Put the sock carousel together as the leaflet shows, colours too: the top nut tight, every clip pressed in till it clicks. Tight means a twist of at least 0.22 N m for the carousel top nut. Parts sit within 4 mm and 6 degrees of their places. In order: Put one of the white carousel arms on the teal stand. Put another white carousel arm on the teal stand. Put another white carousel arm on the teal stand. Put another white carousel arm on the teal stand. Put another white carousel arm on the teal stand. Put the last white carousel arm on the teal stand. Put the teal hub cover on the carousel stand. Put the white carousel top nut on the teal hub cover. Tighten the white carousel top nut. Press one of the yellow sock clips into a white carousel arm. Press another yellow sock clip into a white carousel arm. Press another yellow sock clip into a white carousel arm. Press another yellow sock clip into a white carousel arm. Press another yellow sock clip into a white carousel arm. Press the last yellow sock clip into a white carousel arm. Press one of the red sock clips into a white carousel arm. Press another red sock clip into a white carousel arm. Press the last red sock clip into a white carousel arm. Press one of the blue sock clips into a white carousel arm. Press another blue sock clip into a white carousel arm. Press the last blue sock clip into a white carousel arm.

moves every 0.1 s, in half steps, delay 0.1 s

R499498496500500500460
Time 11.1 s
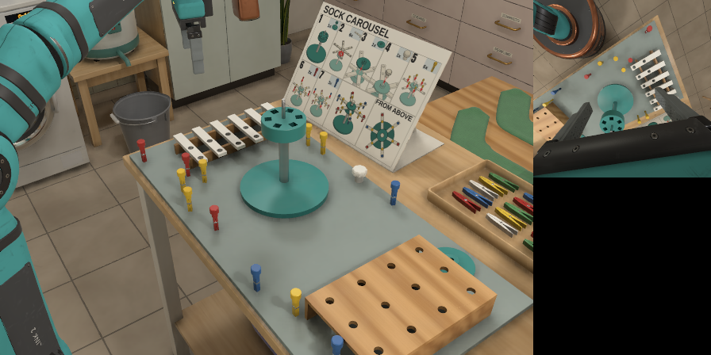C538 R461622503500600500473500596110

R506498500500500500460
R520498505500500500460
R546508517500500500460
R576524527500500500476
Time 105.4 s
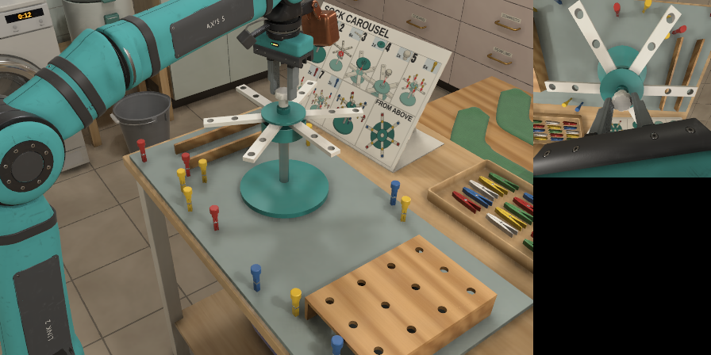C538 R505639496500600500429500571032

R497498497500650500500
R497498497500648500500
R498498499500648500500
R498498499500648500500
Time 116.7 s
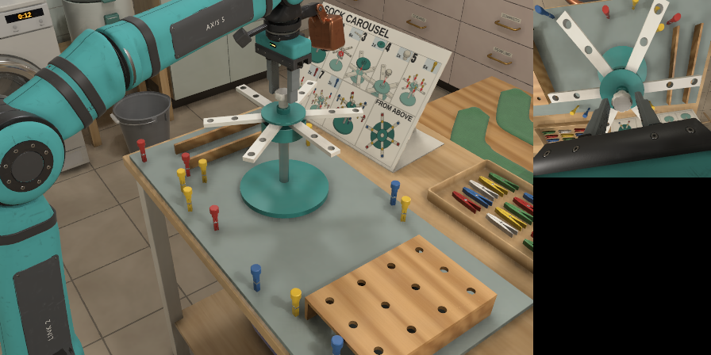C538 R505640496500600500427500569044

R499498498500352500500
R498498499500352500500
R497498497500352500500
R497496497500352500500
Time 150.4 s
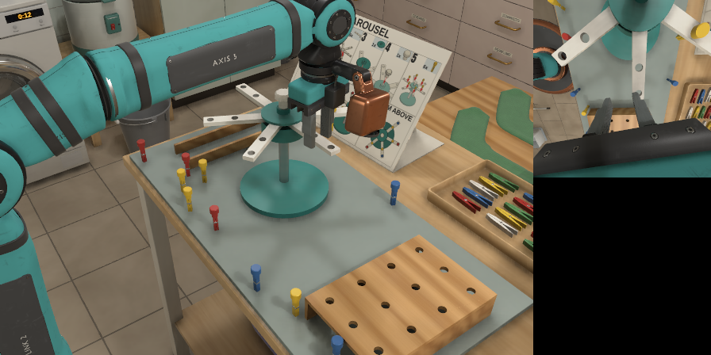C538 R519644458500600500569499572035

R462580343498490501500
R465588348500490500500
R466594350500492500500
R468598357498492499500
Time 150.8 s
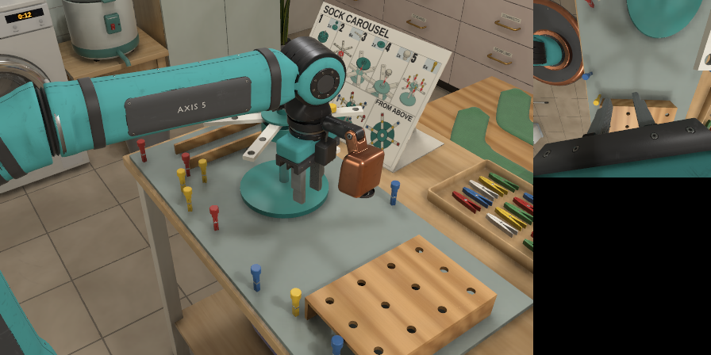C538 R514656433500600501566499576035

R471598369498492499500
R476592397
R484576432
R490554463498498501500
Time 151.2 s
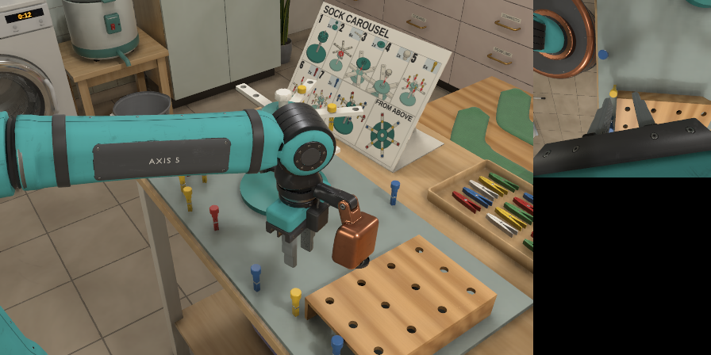C538 R509671412500600501562499578035

R495530483
hold
hold
hold
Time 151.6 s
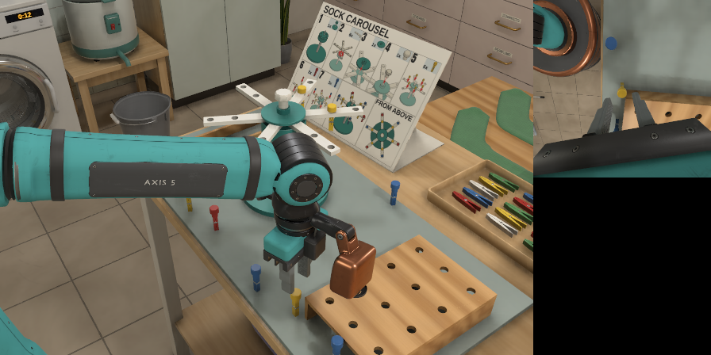C538 R508678407500600500562500579035

hold
hold
R498498501
R499498502
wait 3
R498514499
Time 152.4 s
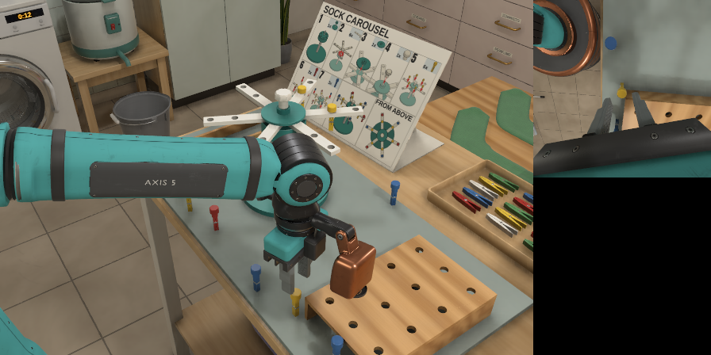C538 R508679408500600500562500579035

R498532499
R498546499
R498548499
R498534501
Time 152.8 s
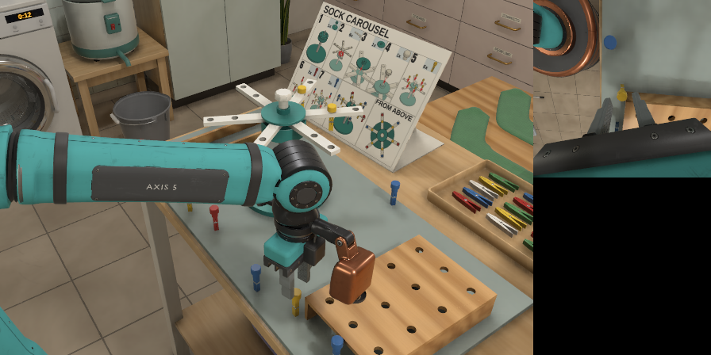C538 R508683407500600500562500579035

hold
hold
hold
R499498498499498498465
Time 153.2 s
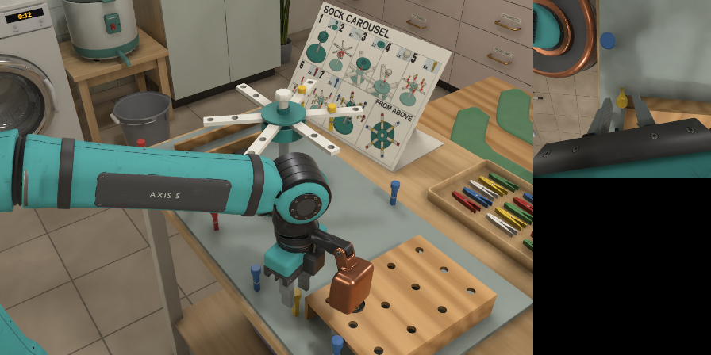C538 R508687408500600500562500579035

hold
hold
R498498501500500500500
hold
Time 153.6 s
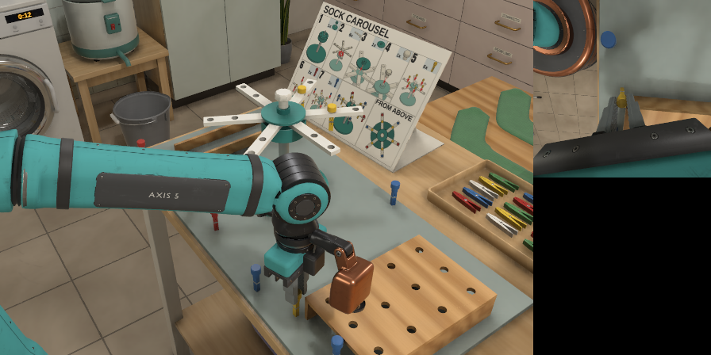C538 R508687408500600500561500579017

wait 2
R496484501
R496466507
R488440532
R484420562502502501500
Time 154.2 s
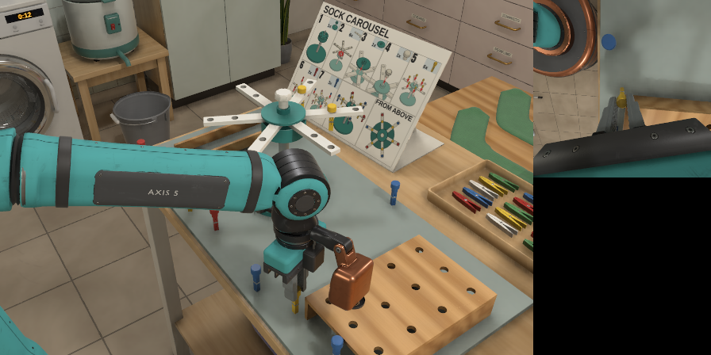C538 R508685408500600500561500579017

R488404592
R500392614
R513388625
R520386629
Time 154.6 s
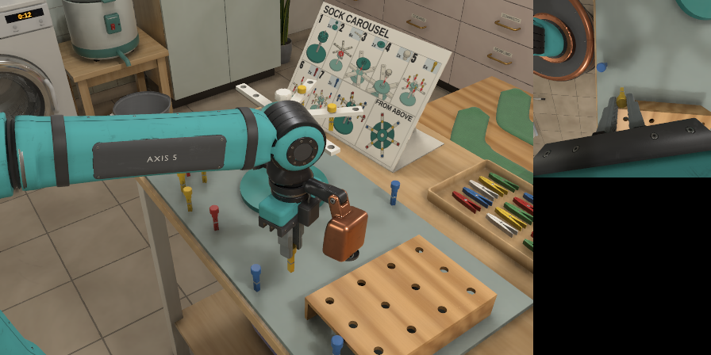C538 R507670422500600500562500579017

R525388632
R528388633
R529390633
R530390635500498500500
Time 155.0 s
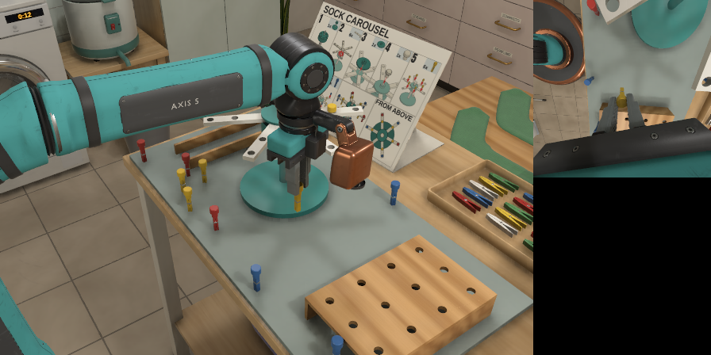C538 R511652443500600500562500578017

R532396636
R534406636
R534430626
R530456606
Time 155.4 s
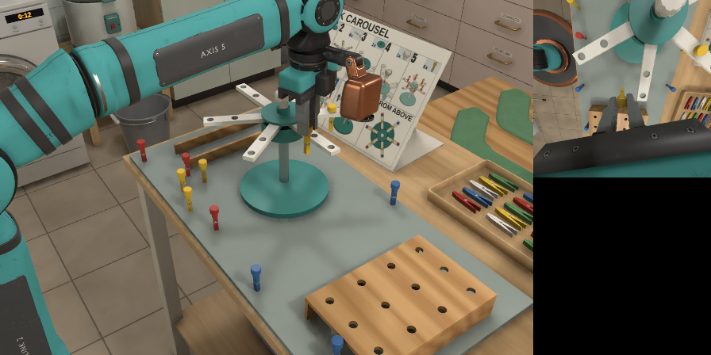C538 R517635466500600499561500579017

R522488573
R511512541
R504518515
R501512504
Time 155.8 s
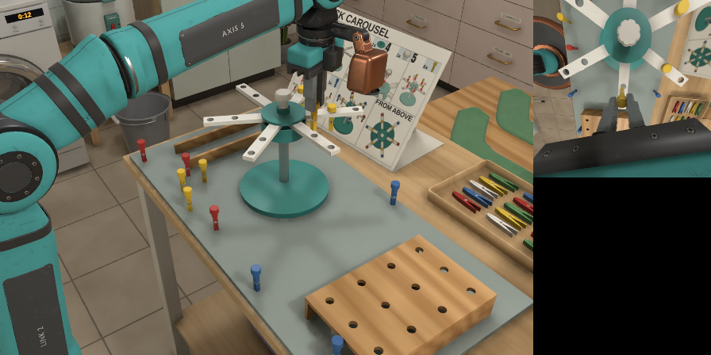C538 R519634476500600500561500579017

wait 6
R499496496
hold
hold
R497506497
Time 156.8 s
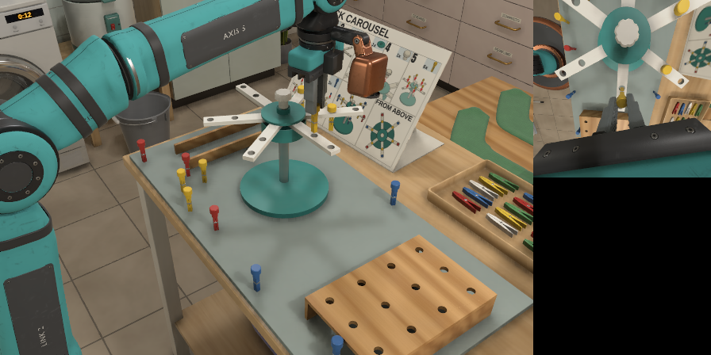C538 R520636476500600500561500579017

R498518499
R498534499
R499544498
R499550498
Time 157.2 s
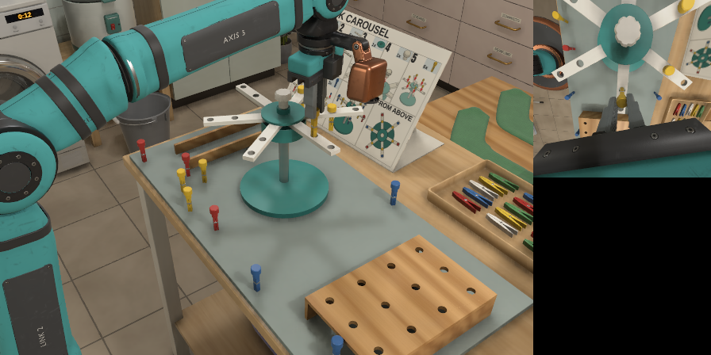C538 R520639476500600500561500579017

R499550496
R497544497
R497536497
R498526499
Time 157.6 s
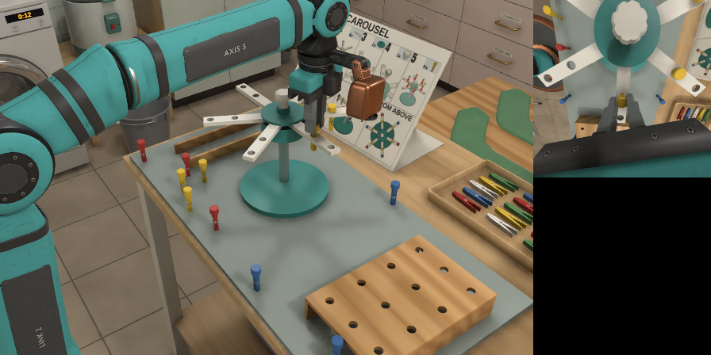C538 R520648476500600500561500579017

R499518498
R499514498
R499514498
hold
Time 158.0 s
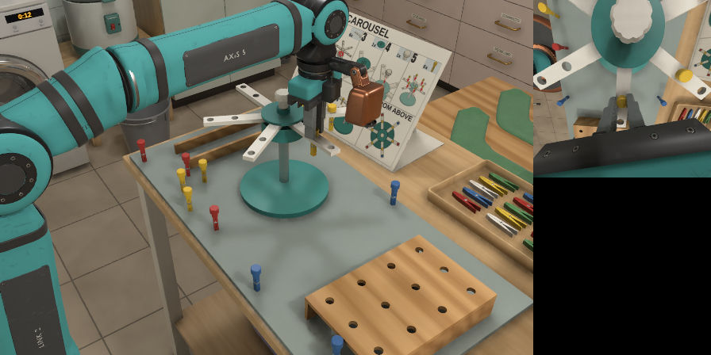C538 R520649476500600500561500579017

hold
R498502499
R498492499
R498490499
R498490499
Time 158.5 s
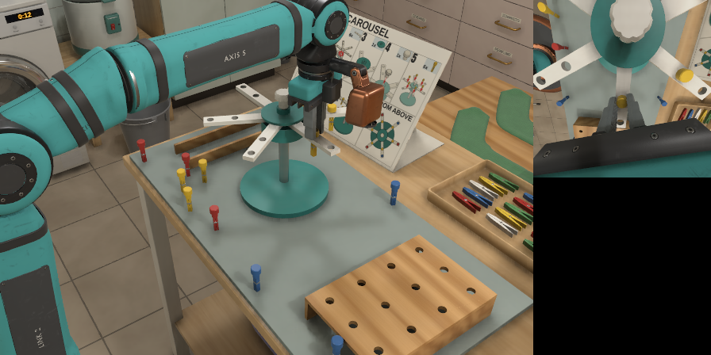C538 R520650476500600500561500579017

hold
hold
R498490499500500500514
hold
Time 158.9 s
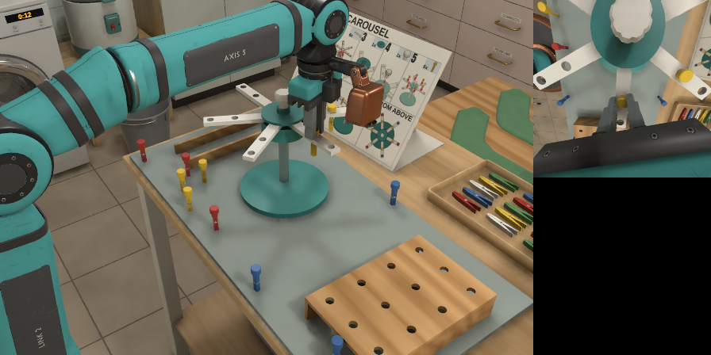C538 R520649476500600500561500579019

hold
hold
R499496498
R499484498
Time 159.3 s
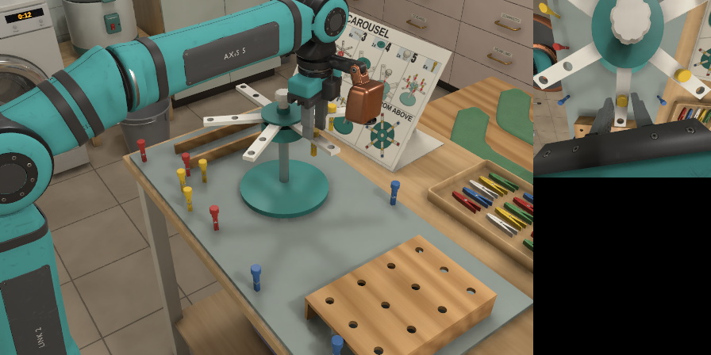C538 R520649476500600500561500579031

R495470497
R481458499502504499500
R457454501502510501504
R419464505505520503500
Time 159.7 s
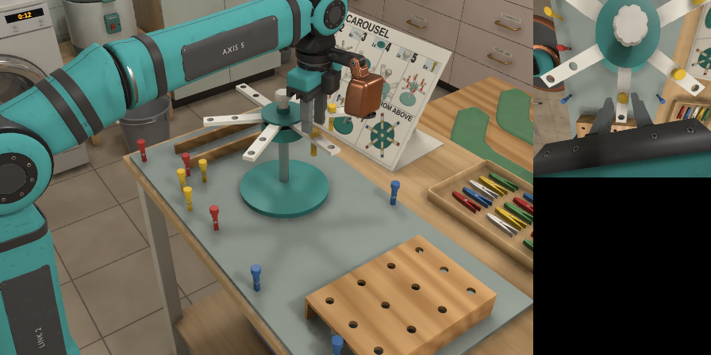C538 R518644476500600500562500579031

R384476506505528505500
R356494505508534506500
R343510503508538508500
R340530499511540510500
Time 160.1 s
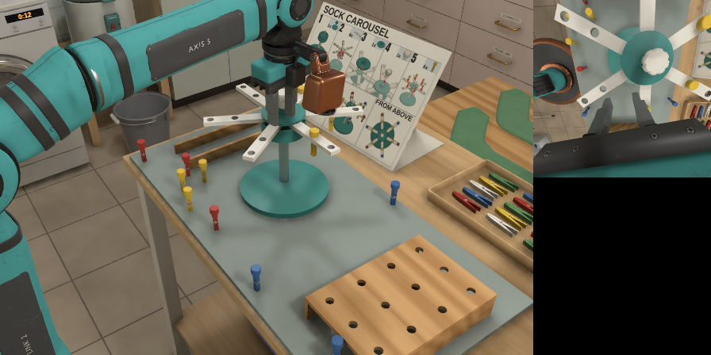C538 R501641477498600503573499568035

R341546495511544510500
R348564491513546509500
R356580489515546508500
R367598490517540510500
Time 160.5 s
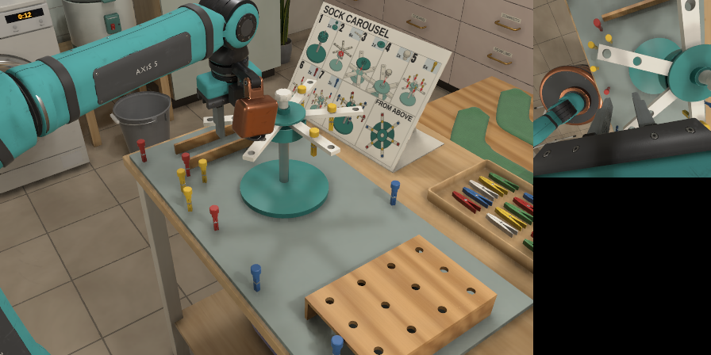C538 R474651477495599511589499546035

R381612495519534509500
R402620504519522509500
R425618512517512508500
R452598515512504505500
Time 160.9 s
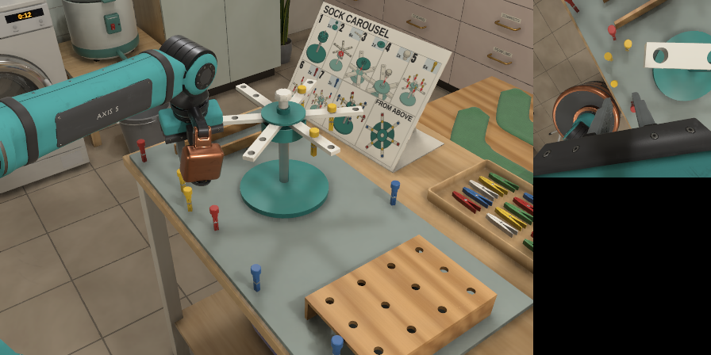C538 R459666476493598520594499533035

R473572514
R488542507
hold
hold
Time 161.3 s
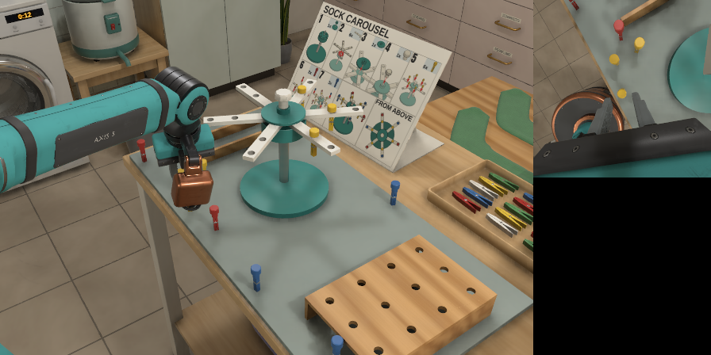C538 R454678479492597524595500532035

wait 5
R498500501
hold
hold
R497514503
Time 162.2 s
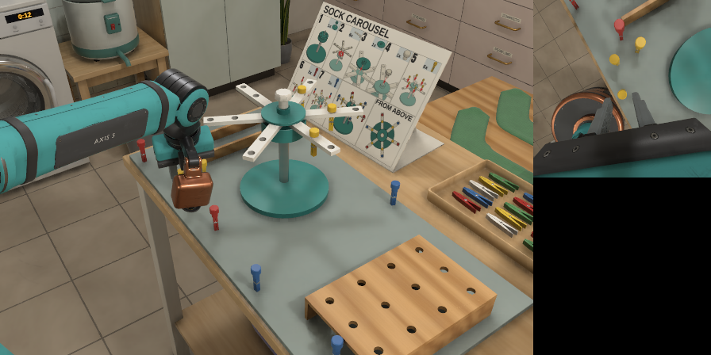C538 R454678479492597524595500532035

R496530507
R494544510
R494546510
R496532507
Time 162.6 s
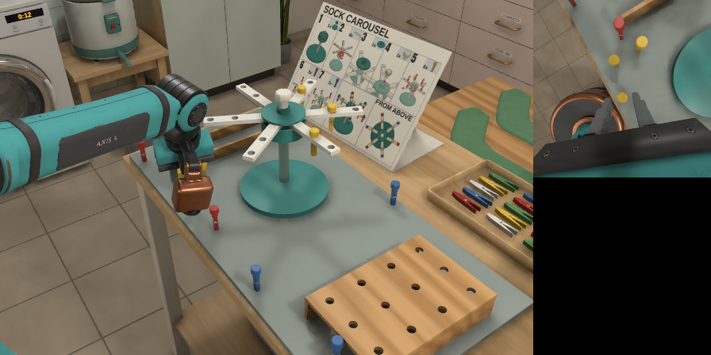C538 R454683480492597524595500532035

hold
hold
hold
R498498499502500499465
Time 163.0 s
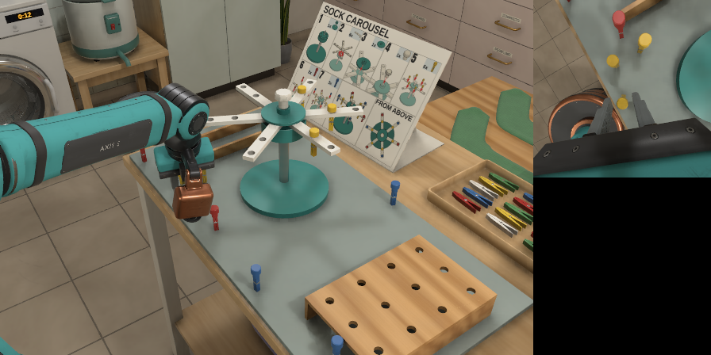C538 R453687481492597524595500532035

hold
R498498499
R498498501500500500500
hold
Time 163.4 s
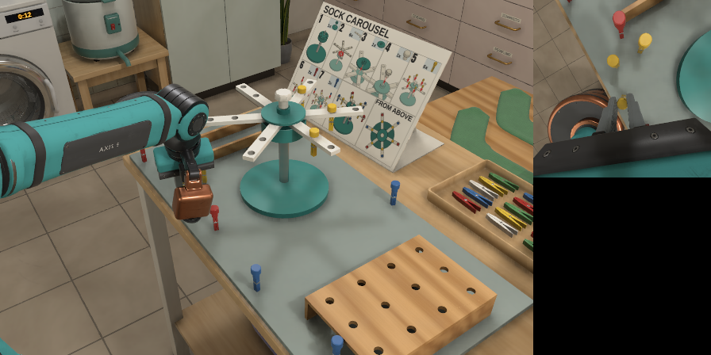C538 R453687481492597525595499532017

hold
R499498498
R499496498
R499484498
R501468496500502500500
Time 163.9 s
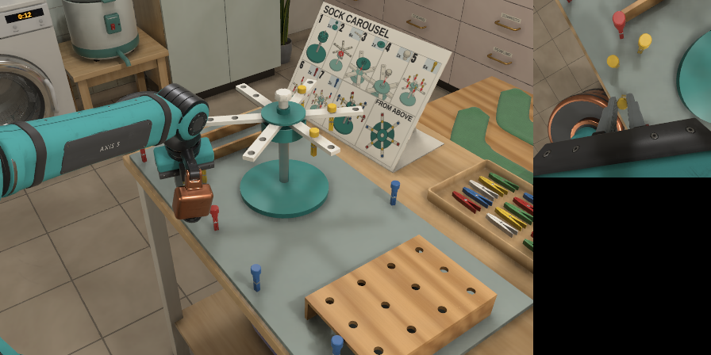C538 R453687481492597525595500532017

R509438487502508499500
R523408477502512501500
R540380473502516501500
R557364474502514499500
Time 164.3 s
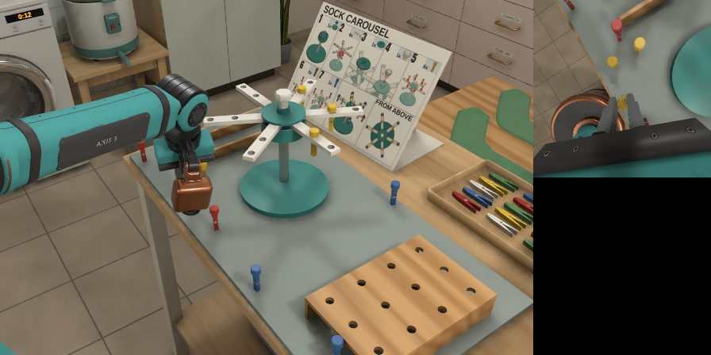C538 R455679479493596525596500529017

R573360480500510500500
R585362485500504500500
R593366492500498500500
R600370496500492500500
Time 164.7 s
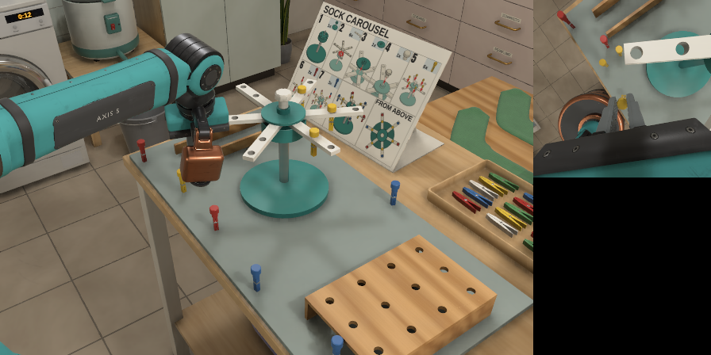C538 R467655476494596527597500524017

R609378496498490499500
R612390495498488499500
R606418494498488499500
R594450494
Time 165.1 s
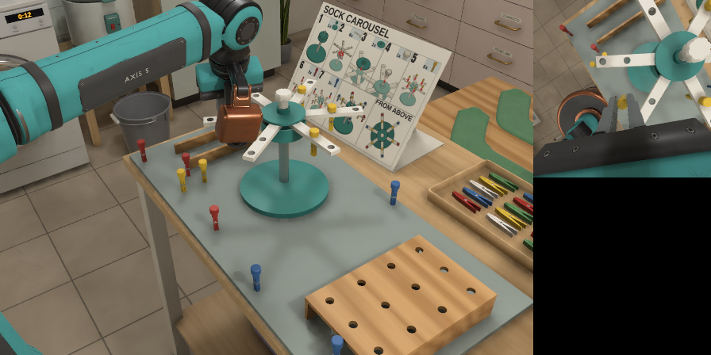C538 R482638476493596526596500528017

R562486494499494498500
R536510496
R514516496
hold
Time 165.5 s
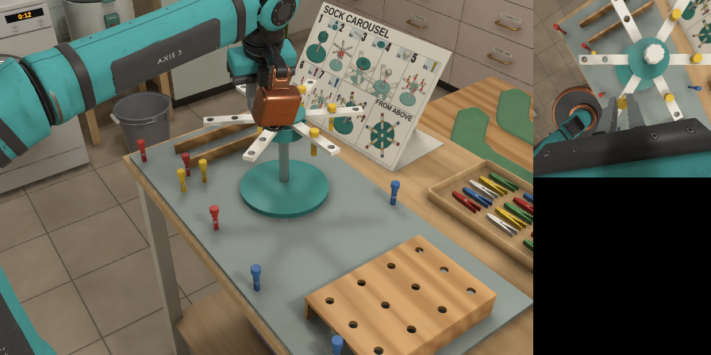C538 R494633475492597525595500532017

hold
hold
hold
R498508499
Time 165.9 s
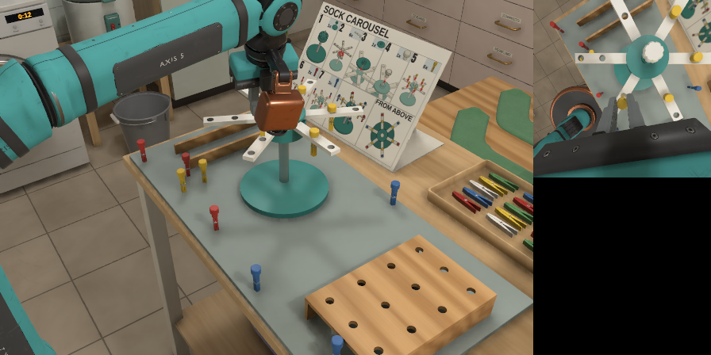C538 R494635475492597525595499532017

R498520499
R498534499
R498546499
R498552499
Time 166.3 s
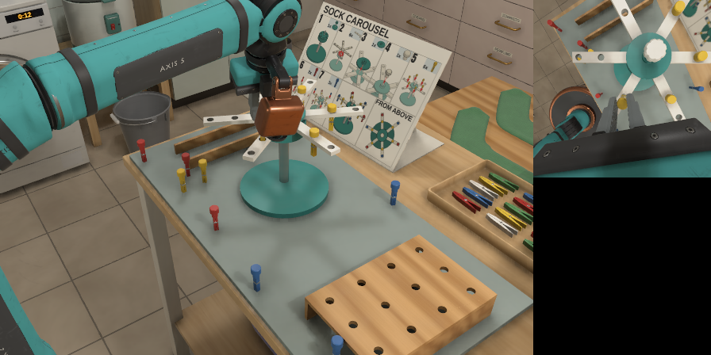C538 R494639475492597525595499532017

R498552499
R497544497
R498534499500500500500
R498524499
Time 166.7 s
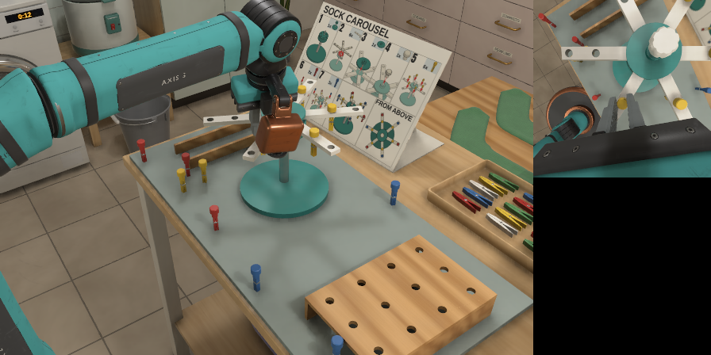C538 R494647475492597525595499532017

R498522501
R498514499
R498516501
hold
